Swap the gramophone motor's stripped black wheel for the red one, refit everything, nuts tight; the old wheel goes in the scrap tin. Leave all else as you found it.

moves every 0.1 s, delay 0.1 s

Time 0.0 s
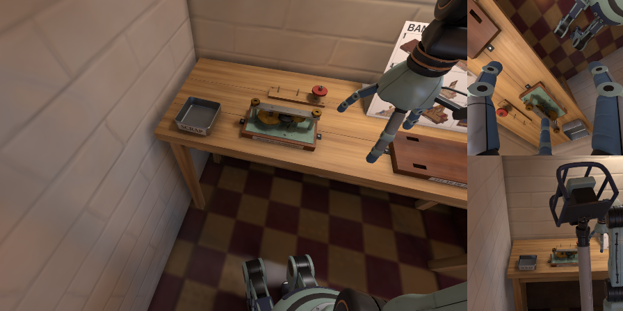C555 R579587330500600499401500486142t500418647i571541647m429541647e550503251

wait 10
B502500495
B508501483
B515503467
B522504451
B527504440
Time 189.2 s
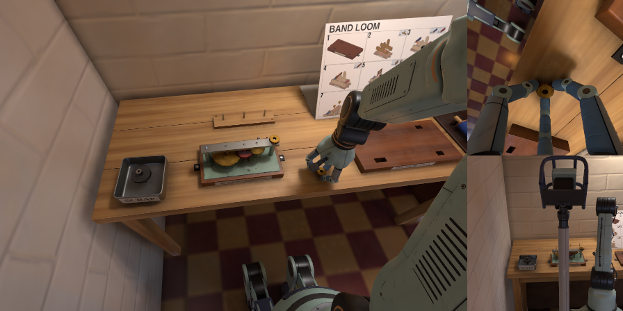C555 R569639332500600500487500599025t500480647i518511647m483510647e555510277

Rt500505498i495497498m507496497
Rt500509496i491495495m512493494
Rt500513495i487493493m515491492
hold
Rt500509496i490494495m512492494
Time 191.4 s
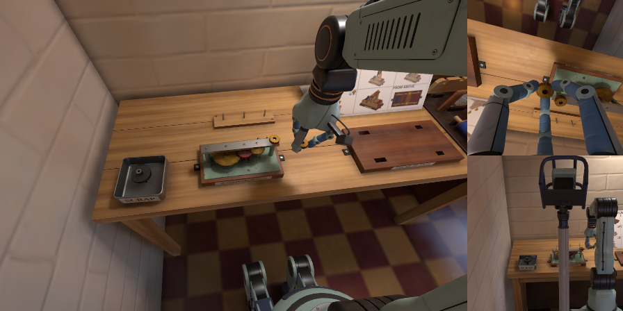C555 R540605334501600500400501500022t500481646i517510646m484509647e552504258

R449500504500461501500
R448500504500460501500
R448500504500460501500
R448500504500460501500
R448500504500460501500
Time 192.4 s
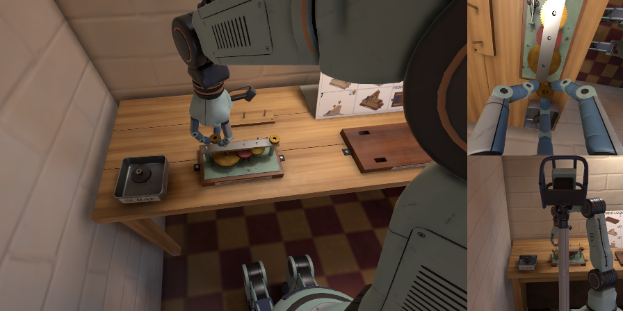C555 R487606339501600500496500400022t500481646i517510646m484509647e536512276

R491511501500470500500
R497506500500480501500
R500502500500490501500
Rt500508497i492495496m509493495
hold
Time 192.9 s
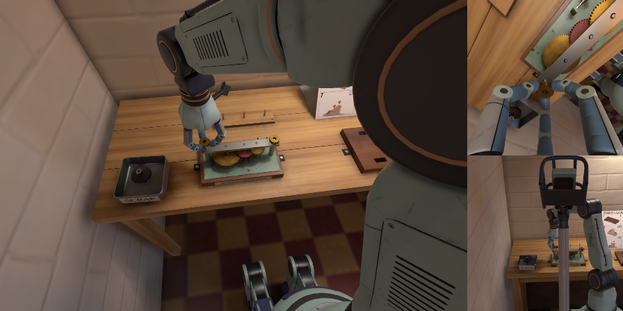C555 R483610339500600500536500407022t500481646i517510646m484509647e534513278

hold
Rm510494495
hold
hold
R501501500
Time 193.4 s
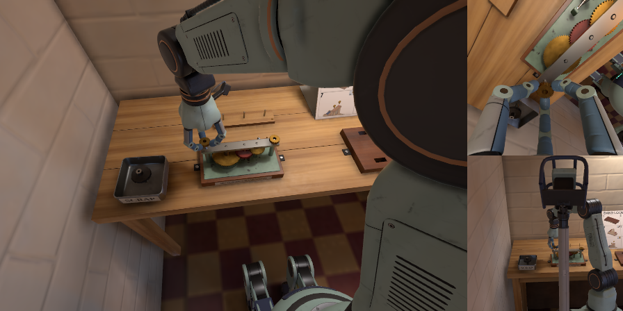C555 R483610339500600500536500407023t500480647i517510646m484509647e534513278

R501504500
R501505501
R500505501
R500504500
R500504500
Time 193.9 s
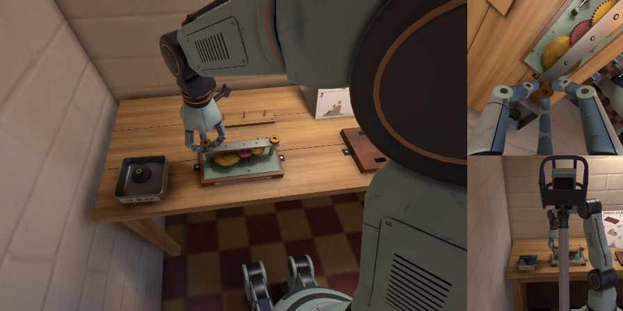C555 R484612339500600500536500407023t500480647i517510646m484509647e534513278

R500504500
R500505500
R500504500
hold
hold
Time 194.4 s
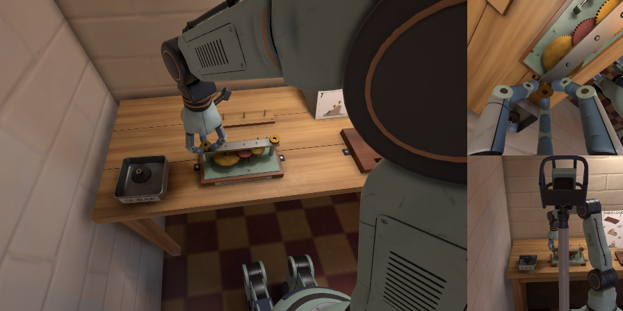C555 R483614339500600500536500407023t500480647i517510646m484509647e534514279

R500500500500522500500
R500500500500545500500t500510496i491494496m511493495
R501500500500553500500t500511495i490494495m512492494
R501500500500554500500t500512494i488493494m513490492
R501500500499553500500t500513494i486492493m515489491
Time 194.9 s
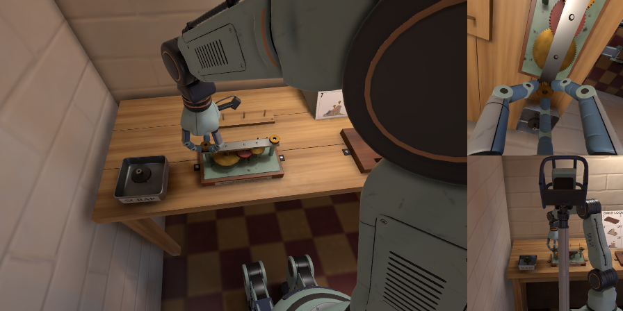C555 R483614339500600500473500404022t500480646i517509646m484509647e534514279

R501500499499553500500t500514494m516489491
R501500499499553500500
R501500499500553500500
R501500499500554500500
R500500499499554500500
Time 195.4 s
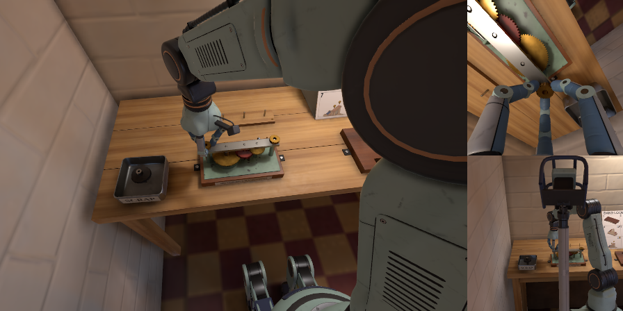C555 R483614339500600500404500471022t500481646i516510646m484509647e534514279

R500500499499554501500
R501500499499553500500
R500500499499553500500
R500501499500554500500
R500500499500554500500
